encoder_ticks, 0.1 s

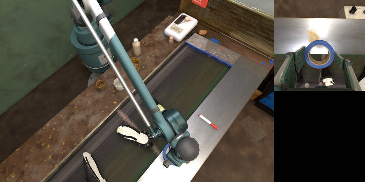R joints 14 48 122 -1 91 -13, 999 -241 120, -3 0 -100, -1 -100 0, 109. Torso joints 53. Camera 954 -373 1040, -34 27 -90, 73 68 -8
2205,2598,3439,2041,3088,1896,109,53

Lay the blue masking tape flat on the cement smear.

2187,2640,3443,2047,3074,1909,98,53
